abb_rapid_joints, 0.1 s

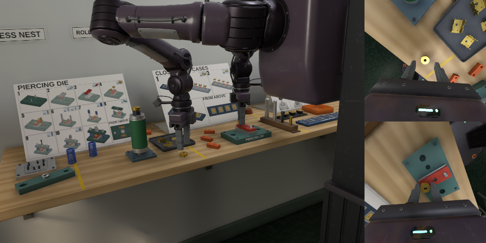R joints 102 20 -119 99 -64 7 -76, 458 -70 65, 0 0 -100, -90 44 0, 27. L joints 101 55 -122 120 -66 -6 12, 386 231 48, 0 0 -100, 64 -76 1, 48. Torso joints 781. Base. Camera -466 633 399, 87 -41 -28, -44 -90 -5
T_ROB_R: MoveAbsJ [101.8,19.9,-118.7,98.6,-64.2,7.3,-76.1], vmax, fine, tool0;
T_ROB_R: g_MoveTo 26.7;
T_ROB_L: MoveAbsJ [101.2,55.0,-122.2,119.7,-66.5,-5.7,11.9], vmax, fine, tool0;
T_ROB_L: g_MoveTo 48.4;
Set_torso [780.9];
Set_base [0.0,0.0,0.0];

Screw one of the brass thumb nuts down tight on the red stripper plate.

T_ROB_R: MoveAbsJ [99.0,21.0,-115.1,97.8,-67.4,5.5,-48.2], vmax, fine, tool0;
T_ROB_R: g_MoveTo 0.0;
T_ROB_L: MoveAbsJ [101.3,55.1,-122.1,119.8,-66.6,-5.6,11.9], vmax, fine, tool0;
Set_torso [780.0];
Set_base [0.2,0.1,0.0];
